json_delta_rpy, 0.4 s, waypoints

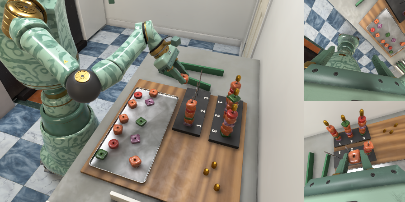R 569 -350 1026, 61 -34 -71, -50 -87 -1, 33. L 343 -67 1237, 0 0 -100, 0 -100 0, 110. Base. Camera 340 -984 1539, 12 71 -69, 98 -17 0

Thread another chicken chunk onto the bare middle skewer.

{"right": {"position": {"x": 59.1, "y": 0.4, "z": -8.9}, "rotation": {"roll": 0.0, "pitch": -0.2, "yaw": 0.1}, "grip": 0.28}, "left": {"position": {"x": -0.3, "y": 0.0, "z": 0.1}}, "base": {"forward": 0.1, "left": 0.1, "turn_left": 0.0}}
